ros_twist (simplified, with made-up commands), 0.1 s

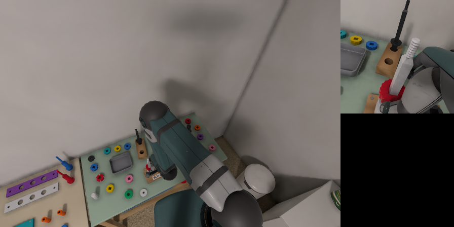R 399 239 113, -1 42 -91, 100 2 0, 26, tips 14 19 124, 15 74 125, 6 45 63. Base. Camera 16 164 1071, 62 -8 -78, -12 -99 0

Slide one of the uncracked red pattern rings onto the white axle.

twist: {linear: {x: 0.001, y: 0.000, z: -0.049}, angular: {x: 0.00, y: 0.00, z: 0.00}}
gripper: {position: 0.010}
thumb: {thumb_x: 0.004, thumb_y: -0.017, thumb_z: 0.005}
index: {index_x: -0.003, index_y: 0.029, index_z: 0.009}
middle: {middle_x: 0.000, middle_y: 0.000, middle_z: 0.000}
cmd_vel: {linear: {x: 0.000, y: 0.000}, angular: {z: 0.00}}
